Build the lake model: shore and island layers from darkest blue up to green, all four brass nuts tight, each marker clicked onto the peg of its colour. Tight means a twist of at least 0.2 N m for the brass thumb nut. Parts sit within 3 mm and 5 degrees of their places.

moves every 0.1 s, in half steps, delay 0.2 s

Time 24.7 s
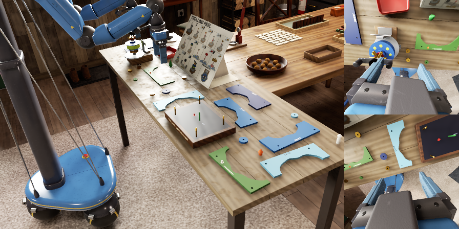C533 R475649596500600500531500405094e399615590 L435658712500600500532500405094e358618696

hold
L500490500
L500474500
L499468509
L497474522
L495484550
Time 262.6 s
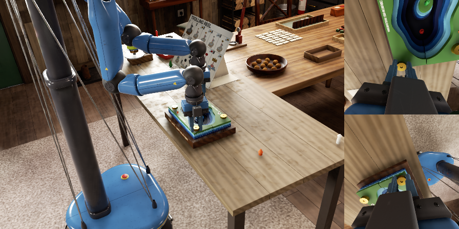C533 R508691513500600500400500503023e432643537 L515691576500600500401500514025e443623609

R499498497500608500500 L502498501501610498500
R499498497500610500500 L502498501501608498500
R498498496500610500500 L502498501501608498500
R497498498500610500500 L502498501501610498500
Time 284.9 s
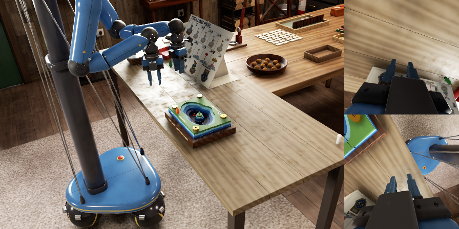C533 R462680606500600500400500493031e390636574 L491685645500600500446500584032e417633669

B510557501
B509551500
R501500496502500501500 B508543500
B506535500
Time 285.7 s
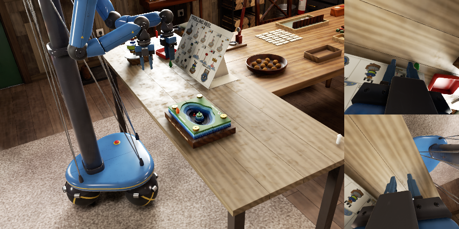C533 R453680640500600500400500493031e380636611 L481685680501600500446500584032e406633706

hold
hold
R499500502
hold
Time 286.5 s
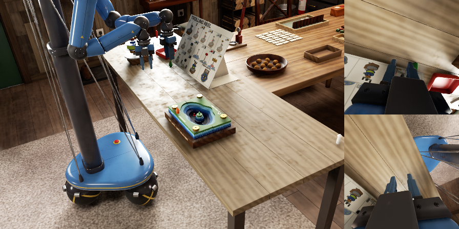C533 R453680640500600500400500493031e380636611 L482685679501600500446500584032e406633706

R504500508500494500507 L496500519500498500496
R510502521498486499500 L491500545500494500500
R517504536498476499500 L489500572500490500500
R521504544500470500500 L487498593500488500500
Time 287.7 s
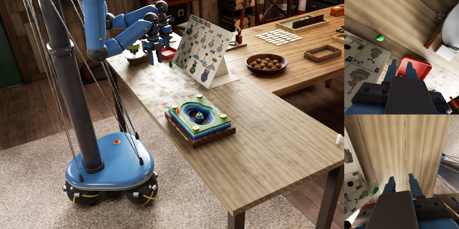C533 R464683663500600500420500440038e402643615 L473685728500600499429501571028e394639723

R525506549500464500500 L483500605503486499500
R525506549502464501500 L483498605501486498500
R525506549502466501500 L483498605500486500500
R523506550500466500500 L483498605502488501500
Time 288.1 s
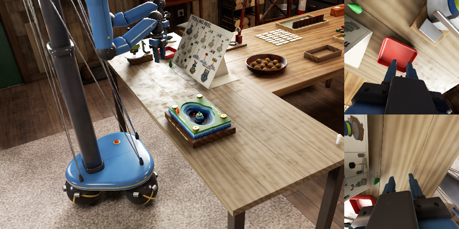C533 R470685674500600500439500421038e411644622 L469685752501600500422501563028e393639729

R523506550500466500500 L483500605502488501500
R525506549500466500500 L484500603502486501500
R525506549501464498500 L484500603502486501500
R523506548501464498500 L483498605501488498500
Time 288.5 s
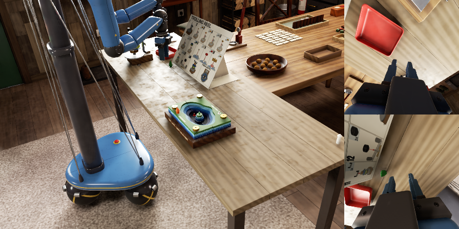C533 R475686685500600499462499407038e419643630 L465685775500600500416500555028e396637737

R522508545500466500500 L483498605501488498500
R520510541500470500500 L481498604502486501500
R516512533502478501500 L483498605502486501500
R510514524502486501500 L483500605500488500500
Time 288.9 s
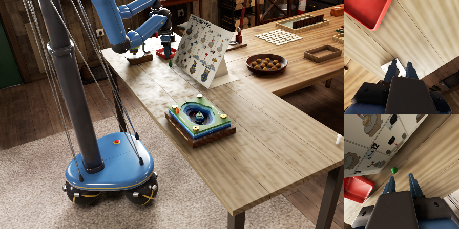C533 R480688695500600499487499401038e426642638 L461685799500600500411500546028e400633748

R506510512 L483500602501488498500
R501506503501498498500 L484502596503486499500
R500502500 L488506577502490501500
R500500500500500500500 L490510554502494501500
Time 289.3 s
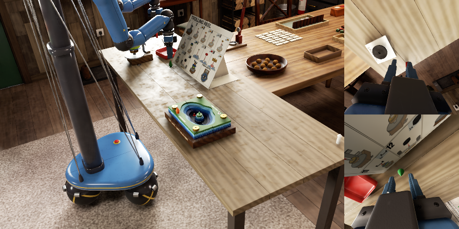C533 R481691698500600500494500400038e428641640 L457686824500600500407500536028e404624762

L495510528
L502506508501498498500
L501502498
hold
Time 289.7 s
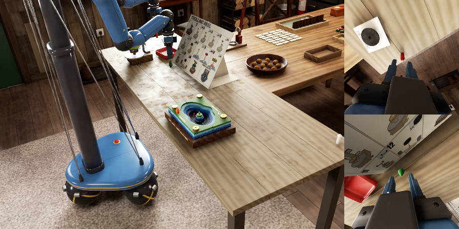C533 R482691699500600500494500400038e428641640 L456688829500600500406500534028e405620768

R498500499
L500500500
hold
hold
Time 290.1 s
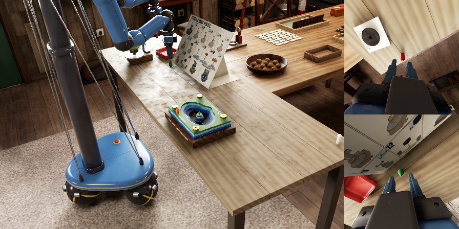C533 R481691698500600500494500400038e428641640 L456688829500600500406500534028e405620768

R497514501
R496530502
R496540502
R497542501
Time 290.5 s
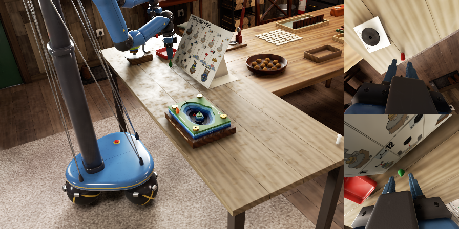C533 R481695699500600500494500400038e427641640 L456688829500600500406500534028e405620768

R498544499
R500540500
R500530500
R500518500
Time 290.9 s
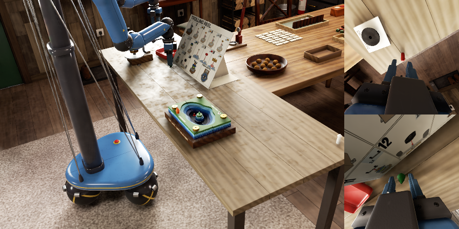C533 R481704699500600500494500400038e427641640 L456688829500600500406500534028e405620768

R501508498
hold
R500500500
R500500500500500500462
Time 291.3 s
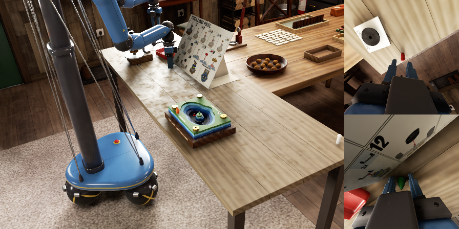C533 R481707699500600500494500400038e427641640 L456688829500600500406500534028e405620768

hold
hold
hold
hold
hold
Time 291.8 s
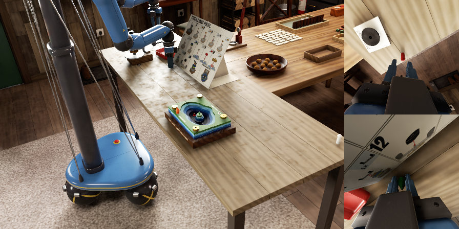C533 R481707699500600500494500400022e428641640 L456688829500600500406500534028e405620768

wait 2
R499484497
R502470487
R508470457
R514476424
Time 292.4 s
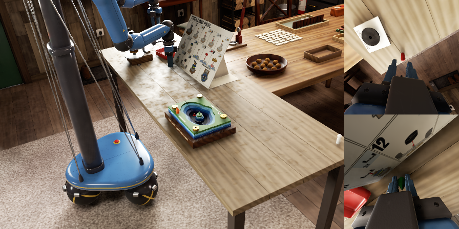C533 R481703698500600500494500400022e427641639 L456688829500600500406500534028e405620768

R519480406
R520482397
R523484394
R523486394
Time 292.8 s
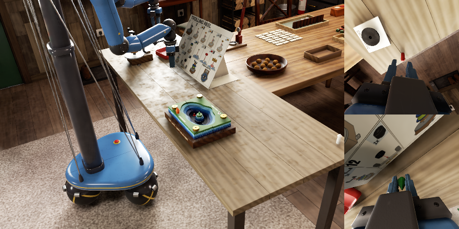C533 R485698678500600501494501400022e421643630 L456688829500600500406500534028e405620768

R523486394
R523486394
R524484392498502499500
R524484392
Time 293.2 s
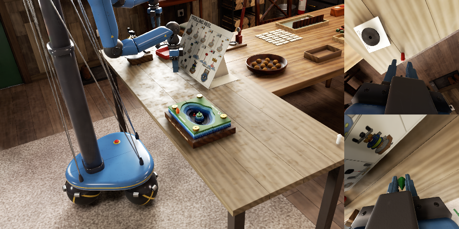C533 R490695655500600501494501400022e416643625 L456688829501600500406500534028e405620768

R524486392
R524486392
R524484392
R524484392
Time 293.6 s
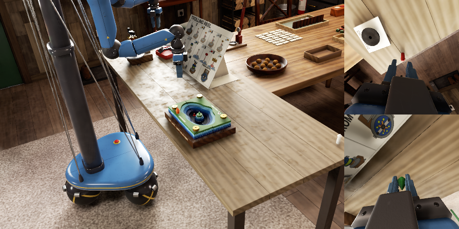C533 R496691628500600501493501400022e416644624 L456688829501600500406500534028e405620768

R524486392
R524484392
R524484392497502501500
R524484392
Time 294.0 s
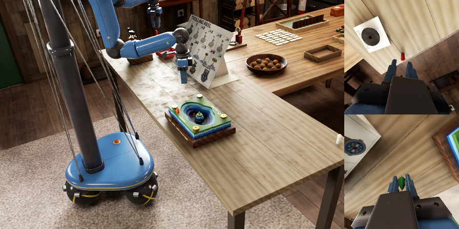C533 R500689608501600501493501400022e423643622 L456688829501600500406500534028e405620768

R524484392
R524484392
R524484392
R524484392
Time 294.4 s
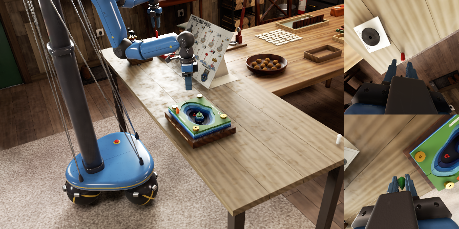C533 R506685584500600501492501400022e433641615 L456688829500600500406500534028e405620768

R524484392
R525484393
R525486393
R522488398
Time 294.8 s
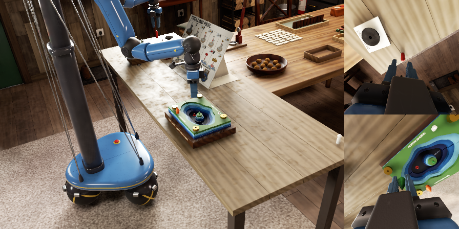C533 R511682561500600500492500400022e445636604 L456688829500600500406500534028e405620768

R517494417
R512502440
R506506470
R503506492
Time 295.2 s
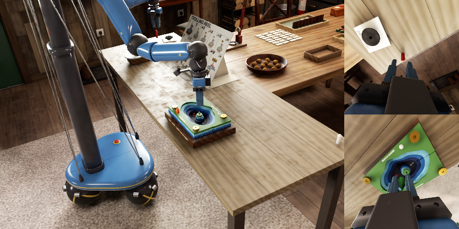C533 R515681542500600500492500400022e453628592 L456688829500600500406500534028e405620768

hold
R501500503500502500500
hold
hold
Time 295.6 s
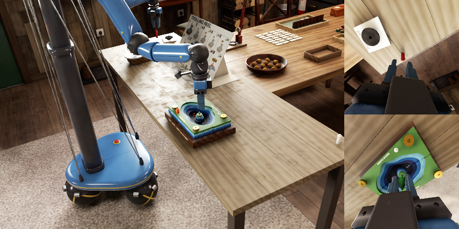C533 R515682541500600500492500400022e453628592 L456688829500600500406500534028e405620768

hold
R493510500
R487522501
R489522502
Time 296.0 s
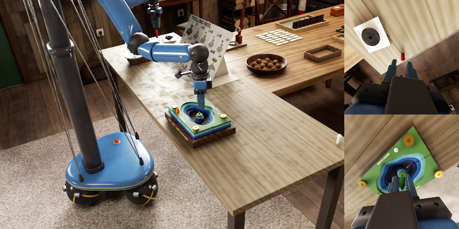C533 R515683541500600500492500400022e453628592 L456688829500600500406500534028e405620768

R493518503
R497516501
R500514500
R500512500
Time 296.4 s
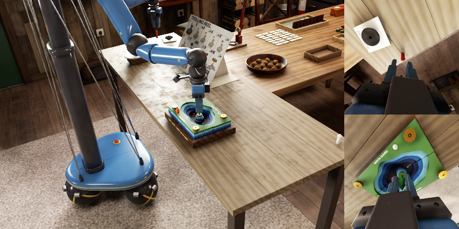C533 R513688542500600500492500400022e451629593 L456688829500600500406500534028e405620768

R500512500
R500510500
R500508500
R500506500
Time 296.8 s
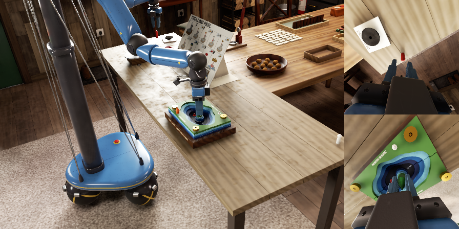C533 R513690542500600500492500400022e451629592 L456688829500600500406500534028e405620768

R500504500
R500502500
R500500500
hold
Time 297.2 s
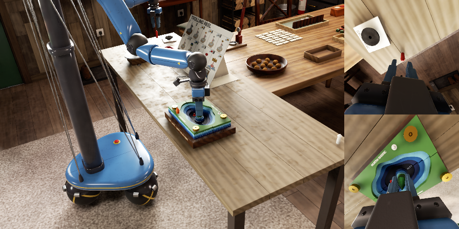C533 R513691541500600500492500400022e451629592 L456688829501600500406500534028e405620768

hold
R500502500
hold
hold
R500502500500500500516
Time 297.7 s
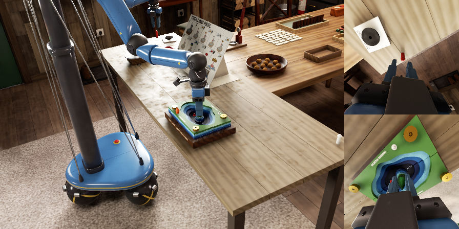C533 R513691541500600500492500400022e451629593 L456688829501600500406500534028e405620768

hold
hold
R500500500
R500496500 L500502500
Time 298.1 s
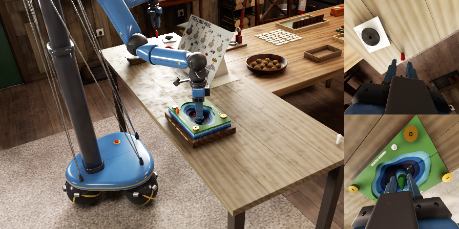C533 R513691542500600499492500400038e451629593 L456688829500600500406500534028e405620768

R500484500 L496518502
R500470500 L492536504
R500456500 L493546503
R502450501 L499546502
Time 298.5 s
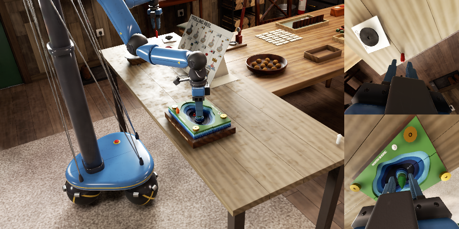C533 R513688541500600500492500400038e451629593 L456692829500600500406500534028e405620768

R514460500502498501500 L500536500
R531478497502496501500 L500524500502500501472
R552492495500494500500 L500512500
R565502494500492500500
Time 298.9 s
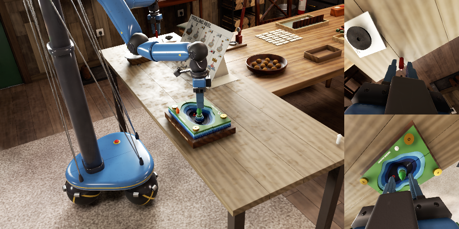C533 R516679542500600500493500400038e454627591 L455700829500600500406500534028e407617770

R555504494500492500500
R537502496
R517498500
L498500499
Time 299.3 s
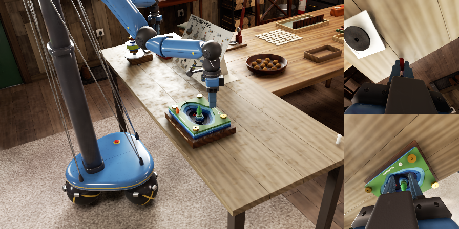C533 R529680540500600500498500400038e463619587 L456701829500600501406500534012e407617770

hold
hold
L500500500
hold
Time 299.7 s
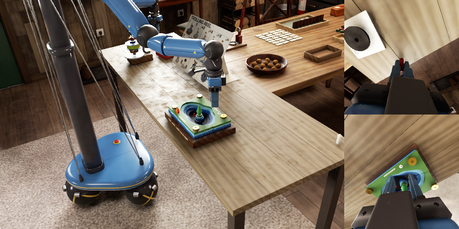C533 R529680541500600500498500400038e464619587 L455701829500600501406500534012e407617770

hold
hold
hold
L499500502
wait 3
L501486498
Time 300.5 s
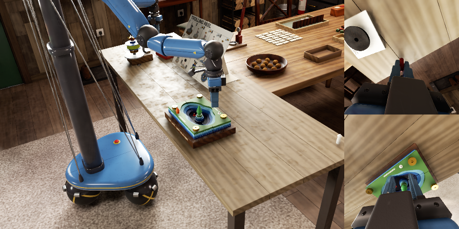C533 R529680541500600500498500400038e464619587 L455701829500600500406500534012e407617771

L502470490500502500500
L509464462500508500500
L516464431500514500500
L521464410500518500500
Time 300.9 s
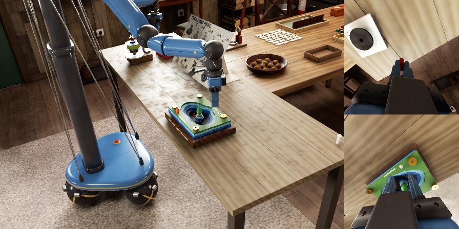C533 R529680541500600500498500400038e464619587 L457695824500600501407500538012e405621766

L521466403498518499500
L521470403497518501500
L521474410499518502500
L516480431499514502500
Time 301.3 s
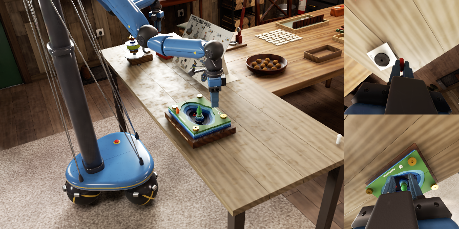C533 R529680540500600500498500400038e464619587 L462687803500600501413500550012e401631752

L511488456497508501500
L505494479498504499500
hold
hold
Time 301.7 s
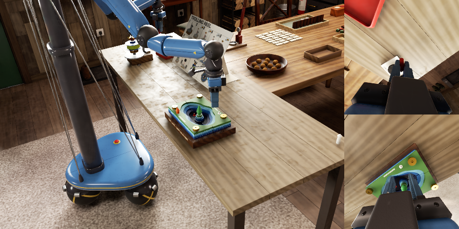C533 R529680541500600500498500400038e464619587 L464685795500600500416500555012e400633747

L500500500
hold
B500498501
B499495502
B497492503
B496489504
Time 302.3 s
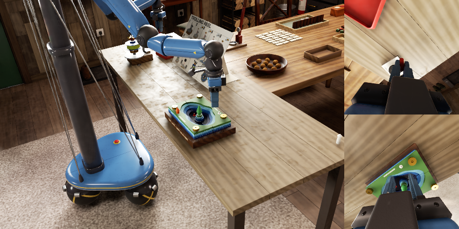C533 R529679541500600500498500400038e464619587 L464685795500600500416500554012e400633746

B496485506
B495481507
B494478508
B494475509
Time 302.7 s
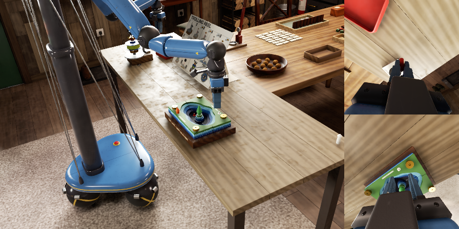C533 R532679537500600500500500400038e467619582 L462685791501600500415500553012e400633740

B493472510
B492469511
B491467512
B491464514
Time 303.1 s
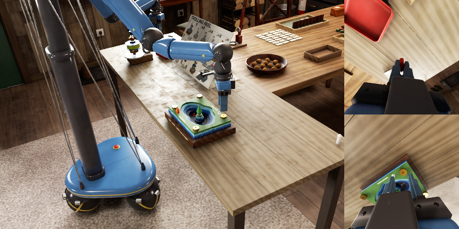C533 R538680530500600500502500400038e472619572 L461685781500600500414500551012e400633728

B490462515
B489459515
B489457515
B489456516
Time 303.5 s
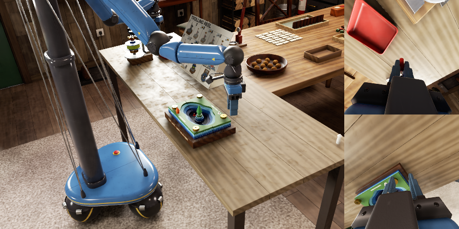C533 R547680521500600500507500400038e479619560 L460685769500600500412500547012e401633712

B488454517
B487452518
B488451519
B488450519
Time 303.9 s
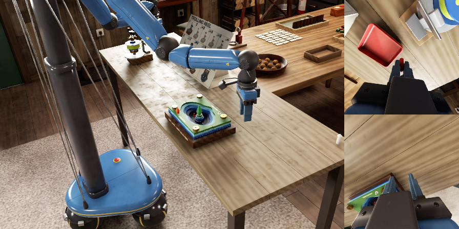C533 R558680509500600500512500401038e489619545 L458685752500600500409500542012e402633693

B487449518
B486449518
B487449519
B487448520
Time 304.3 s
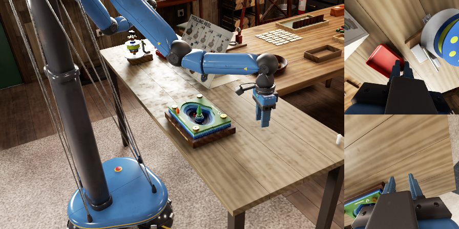C533 R572680498500600500518500402038e500619529 L458685735500600500407500537012e406633672

B487448519
B487449519
B487449519
R500500500 B487450518
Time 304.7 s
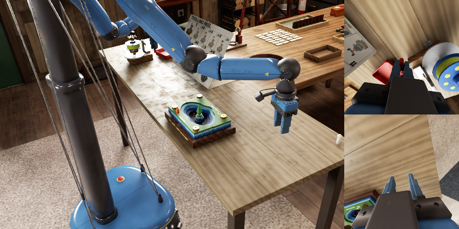C533 R588680486500600500524500403038e513619514 L459685714500600501405500531012e410633651

B487452518
B488453518
B488454517
B489456516
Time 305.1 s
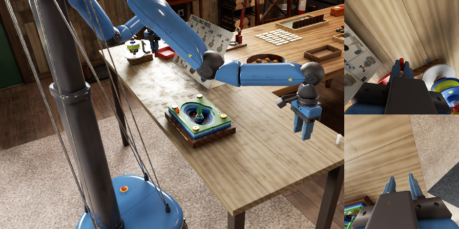C533 R603680476500600500530500404038e526619500 L460685697500600501403500525012e415633631

B489458516
B490460515
B490462514
B491464513
